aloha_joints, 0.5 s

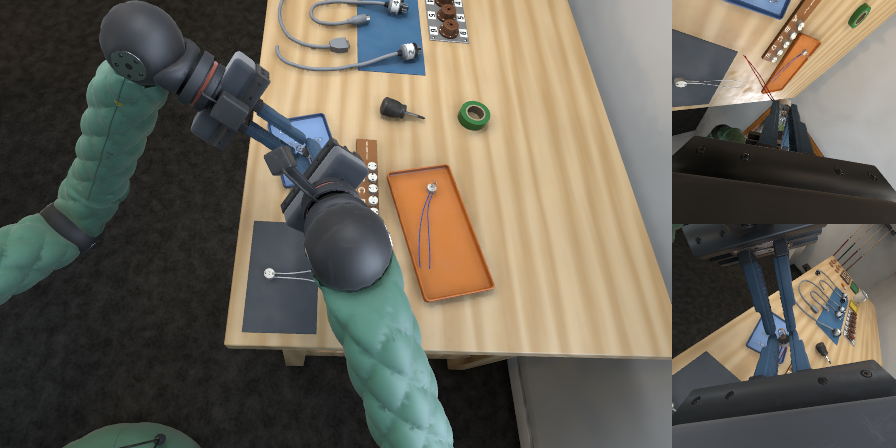R joints 60 19 -51 111 -123 64 -38, 761 171 169, 40 78 -47, 74 3 68, 16. L joints 39 25 -6 121 -113 94 118, 750 193 180, 48 -69 -54, 74 -1 67, 14. Torso joints 488. Camera 546 -77 643, 33 27 -90, 75 -65 9
[0.678, 0.440, -0.100, 2.107, -1.964, 1.642, 2.055, 0.13, 1.053, 0.332, -0.885, 1.944, -2.151, 1.112, -0.664, 0.14, 0.488]

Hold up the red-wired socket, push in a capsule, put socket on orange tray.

[0.681, 0.456, -0.079, 2.117, -1.936, 1.657, 2.062, 0.13, 1.048, 0.333, -0.882, 1.948, -2.162, 1.108, -0.654, 0.00, 0.488]
